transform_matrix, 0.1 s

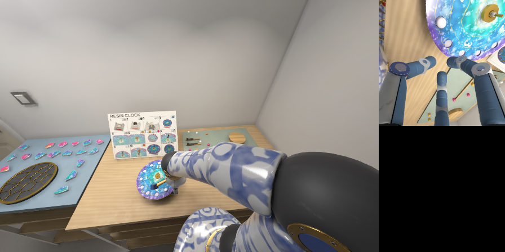R 323 171 125, 27 1 -96, 96 -11 26, 21, tips 0 -19 147, 15 9 147, -16 9 147. Base. Camera 25 142 705, 77 -8 -64, -10 -99 0
matrix: 0.104 0.959 0.265 0.323 0.994 -0.111 0.009 0.171 0.038 0.263 -0.964 0.125; gripper: 0.021; thumb: 0.000 -0.019 0.147; index: 0.015 0.009 0.147; middle: -0.016 0.009 0.147
base: 0.000 0.000 0.000

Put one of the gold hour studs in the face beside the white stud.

matrix: 0.222 0.944 0.244 0.340 0.973 -0.229 0.003 0.119 0.059 0.237 -0.970 0.125; gripper: 0.025; thumb: 0.000 -0.020 0.147; index: 0.017 0.010 0.147; middle: -0.018 0.010 0.147
